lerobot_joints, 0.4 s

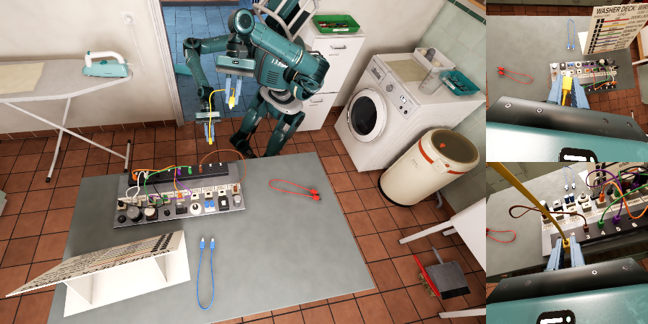R joints 93 18 -99 90 -111 29 31, 555 115 156, 44 70 -56, 84 -55 -2, 13. L joints 136 23 -102 57 -92 107 66, 560 265 487, 42 36 -83, 67 -75 1, 17. Torso joints 386. Base. Camera 924 694 968, -41 -40 -82, -76 65 6
{"right_j1.pos": 93.0, "right_j2.pos": 18.1, "right_j3.pos": -99.0, "right_j4.pos": 90.1, "right_j5.pos": -111.4, "right_j6.pos": 28.9, "right_j7.pos": 30.9, "right_grip.pos": 12, "left_j1.pos": 135.7, "left_j2.pos": 23.3, "left_j3.pos": -101.6, "left_j4.pos": 56.6, "left_j5.pos": -91.9, "left_j6.pos": 107.2, "left_j7.pos": 65.6, "left_grip.pos": 15, "t1.pos": 385.9, "forward.pos": 0.0, "left.pos": 0.0, "turn_left.pos": 0.0}

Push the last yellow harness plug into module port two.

{"right_j1.pos": 92.0, "right_j2.pos": 9.5, "right_j3.pos": -96.8, "right_j4.pos": 74.7, "right_j5.pos": -96.4, "right_j6.pos": 26.0, "right_j7.pos": 12.8, "right_grip.pos": 0, "left_j1.pos": 135.4, "left_j2.pos": 30.8, "left_j3.pos": -102.0, "left_j4.pos": 57.1, "left_j5.pos": -91.9, "left_j6.pos": 108.2, "left_j7.pos": 60.4, "left_grip.pos": 0, "t1.pos": 385.8, "forward.pos": -0.1, "left.pos": 0.1, "turn_left.pos": 0.0}
